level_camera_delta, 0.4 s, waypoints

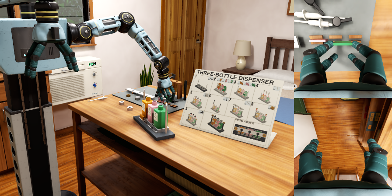R -276 165 779, 0 100 0, 74 0 67, 112, tips 19 -66 131, 19 66 131, -19 66 131, -19 -66 131. L 120 491 1523, 17 98 14, 66 -1 -76, 40, tips 19 27 131, 19 -29 131, -19 -21 130, -19 22 131. Base. Camera 548, 0 31 95, 100 -1 0

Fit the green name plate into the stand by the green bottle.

R500500500500500500500 L495436406500499501485t500495499i499507499m500499500r500501500 B500500500
